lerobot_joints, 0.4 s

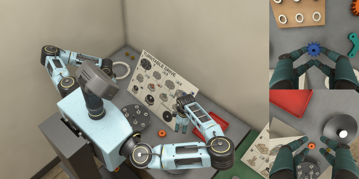R joints 115 53 -122 123 -84 72 35, 393 -189 152, 0 0 -100, -87 -50 0, 30, tips 19 -23 131, 19 23 131, -19 23 131, -19 -23 131. L joints 88 82 -114 125 75 -70 -48, 353 320 53, 0 0 -100, 8 100 0, 29, tips 18 22 130, 19 -24 131, -19 -6 125, -19 5 125. Torso joints 672. Base. Camera -205 -506 1310, 42 45 -79, 70 -71 -4
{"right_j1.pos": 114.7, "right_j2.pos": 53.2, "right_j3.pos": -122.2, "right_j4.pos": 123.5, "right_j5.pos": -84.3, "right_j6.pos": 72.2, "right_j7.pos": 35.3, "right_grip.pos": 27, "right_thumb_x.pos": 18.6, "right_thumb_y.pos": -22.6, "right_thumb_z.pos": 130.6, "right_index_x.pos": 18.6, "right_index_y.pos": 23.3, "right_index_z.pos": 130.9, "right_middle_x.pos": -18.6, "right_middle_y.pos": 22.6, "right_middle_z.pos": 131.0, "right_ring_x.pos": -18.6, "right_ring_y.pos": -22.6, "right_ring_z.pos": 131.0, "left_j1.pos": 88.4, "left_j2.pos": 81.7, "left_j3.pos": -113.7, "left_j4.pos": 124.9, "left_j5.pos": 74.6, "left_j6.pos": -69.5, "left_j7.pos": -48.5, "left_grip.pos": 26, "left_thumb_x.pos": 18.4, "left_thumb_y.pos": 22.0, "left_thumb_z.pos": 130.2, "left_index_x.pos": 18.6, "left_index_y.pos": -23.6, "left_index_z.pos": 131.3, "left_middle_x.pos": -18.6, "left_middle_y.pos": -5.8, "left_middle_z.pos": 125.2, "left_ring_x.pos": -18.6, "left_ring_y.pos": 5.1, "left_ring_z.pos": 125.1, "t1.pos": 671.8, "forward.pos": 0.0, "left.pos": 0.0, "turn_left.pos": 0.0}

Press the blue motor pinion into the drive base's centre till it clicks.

{"right_j1.pos": 114.7, "right_j2.pos": 53.3, "right_j3.pos": -122.2, "right_j4.pos": 123.5, "right_j5.pos": -84.4, "right_j6.pos": 72.2, "right_j7.pos": 35.3, "right_grip.pos": 27, "right_thumb_x.pos": 18.6, "right_thumb_y.pos": -22.5, "right_thumb_z.pos": 130.6, "right_index_x.pos": 18.6, "right_index_y.pos": 23.8, "right_index_z.pos": 130.9, "right_middle_x.pos": -18.6, "right_middle_y.pos": 22.4, "right_middle_z.pos": 131.1, "right_ring_x.pos": -18.6, "right_ring_y.pos": -22.4, "right_ring_z.pos": 131.1, "left_j1.pos": 89.1, "left_j2.pos": 80.2, "left_j3.pos": -112.7, "left_j4.pos": 127.1, "left_j5.pos": 75.1, "left_j6.pos": -71.4, "left_j7.pos": -49.0, "left_grip.pos": 13, "left_thumb_x.pos": 18.4, "left_thumb_y.pos": 0.0, "left_thumb_z.pos": 121.8, "left_index_x.pos": 18.6, "left_index_y.pos": 11.3, "left_index_z.pos": 115.3, "left_middle_x.pos": -18.6, "left_middle_y.pos": 7.3, "left_middle_z.pos": 118.0, "left_ring_x.pos": -18.6, "left_ring_y.pos": -7.7, "left_ring_z.pos": 118.0, "t1.pos": 671.8, "forward.pos": 0.1, "left.pos": 0.0, "turn_left.pos": 0.0}
